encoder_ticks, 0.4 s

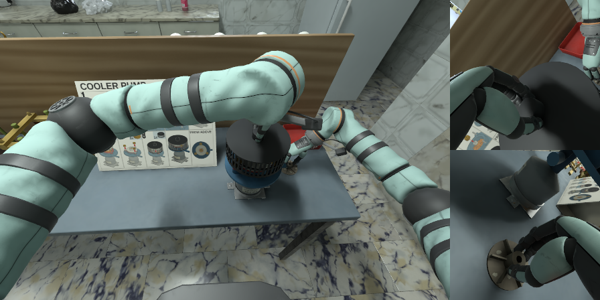R joints 49 48 -32 70 -116 101 70, 531 -257 23, 0 0 -100, -10 99 0, 14, tips 13 26 104, 20 53 105, 5 51 105. L joints 95 20 -59 101 95 -126 125, 459 -99 248, 2 -1 -100, -99 17 -2, 21, tips 12 -23 104, 20 -57 105, 4 -56 105. Torso joints 229. Base. Head -2 41. Camera 152 -5 550, 65 -3 -76, -4 -100 0
2609,2589,1685,2842,726,3192,2843,14,13,26,104,20,53,105,5,51,105,3127,2270,1381,3195,3133,613,3475,21,12,-23,104,20,-57,105,4,-56,105,229,0,0,2048,2021,2515

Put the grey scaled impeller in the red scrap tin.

2608,2586,1684,2838,726,3190,2841,0,15,41,99,18,44,102,5,45,102,3073,2257,1368,3206,3072,625,3467,6,16,-54,90,18,-40,99,4,-40,98,231,0,0,2048,2022,2515
